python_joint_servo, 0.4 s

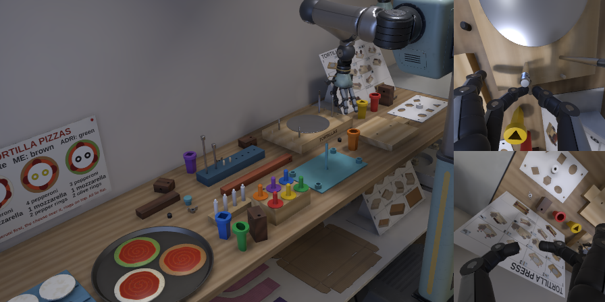R joints 136 56 -132 113 -79 21 9, 475 -353 321, 0 0 -100, -64 77 0, 28, tips 0 -24 129, 23 102 129, 0 22 131, -23 103 129. L joints 95 -1 -120 95 -65 0 -9, 451 -13 91, 5 9 -99, 97 -25 2, 3, tips 0 13 144, 23 -78 145, 0 -8 146, -23 -89 140. Torso joints 871. Base. Camera -747 1620 949, 68 -56 -47, -66 -75 -8
right.servo_j([2.381, 0.976, -2.309, 1.967, -1.384, 0.374, 0.165])
right.gripper.move(0.028)
right.move_thumb(0.000, -0.024, 0.129)
right.move_index(0.023, 0.102, 0.129)
right.move_middle(0.000, 0.022, 0.131)
right.move_ring(-0.023, 0.103, 0.129)
left.servo_j([1.666, -0.016, -2.100, 1.666, -1.131, 0.005, -0.155])
left.gripper.move(0.003)
left.move_thumb(0.000, 0.013, 0.144)
left.move_index(0.023, -0.078, 0.145)
left.move_middle(0.000, -0.008, 0.146)
left.move_ring(-0.023, -0.089, 0.140)
torso.move(0.871)
base.move(0.000, 0.000, 0.000)

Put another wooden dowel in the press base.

right.servo_j([2.381, 0.976, -2.309, 1.966, -1.384, 0.375, 0.164])
right.gripper.move(0.029)
right.move_thumb(0.000, -0.025, 0.129)
right.move_index(0.023, 0.103, 0.129)
right.move_ring(-0.023, 0.102, 0.129)
left.servo_j([1.661, -0.015, -2.104, 1.664, -1.126, -0.001, -0.158])
left.gripper.move(0.000)
left.move_thumb(0.000, 0.008, 0.142)
left.move_index(0.023, -0.077, 0.145)
left.move_middle(0.000, 0.001, 0.142)
left.move_ring(-0.023, -0.088, 0.141)
